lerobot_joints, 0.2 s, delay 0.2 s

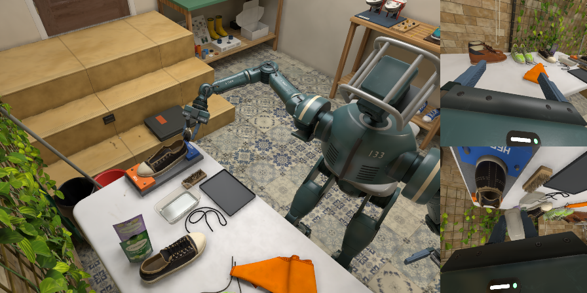R joints 80 118 -87 95 -41 48 106, 350 -598 895, 76 24 -60, -42 89 -18, 32. L joints -26 18 58 142 101 -64 136, 326 337 939, 88 -47 -7, -48 -87 -10, 110. Torso joints 252. Base. Camera 931 163 1759, -51 -50 -70, -69 72 -1
{"right_j1.pos": 79.7, "right_j2.pos": 117.9, "right_j3.pos": -86.7, "right_j4.pos": 94.8, "right_j5.pos": -41.3, "right_j6.pos": 48.2, "right_j7.pos": 106.3, "right_grip.pos": 29, "left_j1.pos": -26.4, "left_j2.pos": 17.9, "left_j3.pos": 58.3, "left_j4.pos": 141.8, "left_j5.pos": 101.4, "left_j6.pos": -63.7, "left_j7.pos": 135.9, "left_grip.pos": 100, "t1.pos": 252.0, "forward.pos": 0.0, "left.pos": 0.0, "turn_left.pos": 0.0}

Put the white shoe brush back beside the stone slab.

{"right_j1.pos": 79.8, "right_j2.pos": 110.3, "right_j3.pos": -80.8, "right_j4.pos": 94.8, "right_j5.pos": -56.4, "right_j6.pos": 50.5, "right_j7.pos": 89.1, "right_grip.pos": 0, "left_j1.pos": -26.5, "left_j2.pos": 17.7, "left_j3.pos": 58.2, "left_j4.pos": 141.7, "left_j5.pos": 101.4, "left_j6.pos": -63.8, "left_j7.pos": 135.5, "left_grip.pos": 100, "t1.pos": 253.5, "forward.pos": 0.1, "left.pos": 0.0, "turn_left.pos": 0.0}
